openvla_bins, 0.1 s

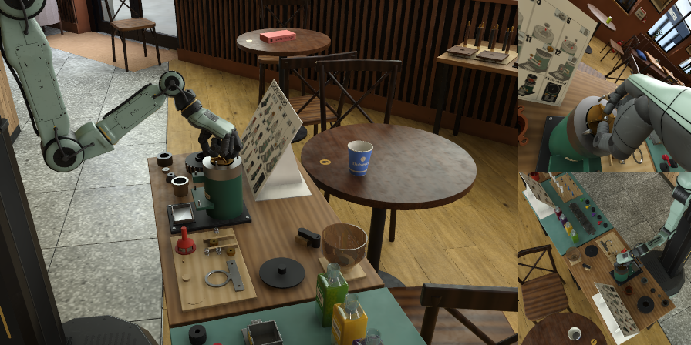R -109 -38 1490, 5 90 43, 96 8 -26, 8, tips 23 36 128, 24 74 131, 8 54 76, -14 52 68. Base. Camera 1680, -1 -87 -49

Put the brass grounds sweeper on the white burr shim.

128 128 128 128 128 128 0 128 128 128 128 128 128 128 128 128 128 128 128 128 128 128
